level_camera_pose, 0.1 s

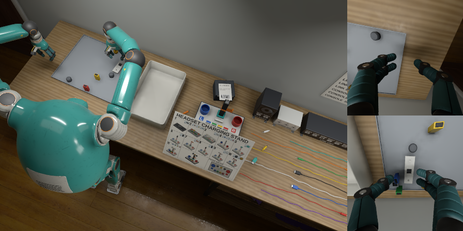R -265 1339 989, 1 100 -2, -93 2 36, 48, tips 0 -33 145, 12 32 147, -12 32 147. L -670 1340 977, 0 100 0, -95 0 30, 37, tips 0 28 145, 12 -27 147, -12 -26 146. Base. Camera 1492, 5 91 42, 100 -6 0
R434835497501600498407502536048t500500500i500500500m500500500 L333835494500600500405500530037t500500500i500500500m500500500 B500500500

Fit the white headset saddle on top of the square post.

R432847504501600499409502542048
